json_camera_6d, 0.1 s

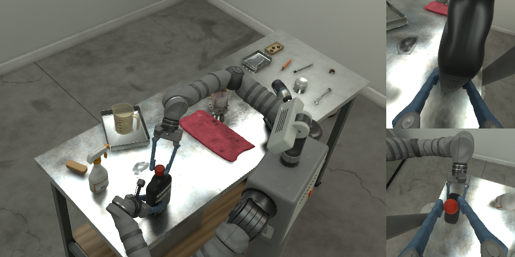R -124 150 1774, -24 96 17, -95 -27 16, 38. L -155 292 1888, 40 4 92, 81 46 -37, 53. Camera 1599, 8 -71 -70
{"right": {"position": [-0.124, 0.150, 1.774], "rotation": [-0.199, 0.127, -0.972, -0.951, -0.265, 0.160], "gripper": 0.038}, "left": {"position": [-0.155, 0.292, 1.888], "rotation": [0.434, -0.889, -0.145, 0.808, 0.456, -0.374], "gripper": 0.053}}

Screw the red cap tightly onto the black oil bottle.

{"right": {"position": [-0.125, 0.153, 1.778], "rotation": [-0.199, 0.127, -0.972, -0.951, -0.266, 0.160], "gripper": 0.030}, "left": {"position": [-0.155, 0.292, 1.887], "rotation": [0.434, -0.889, -0.148, 0.808, 0.456, -0.373], "gripper": 0.044}}
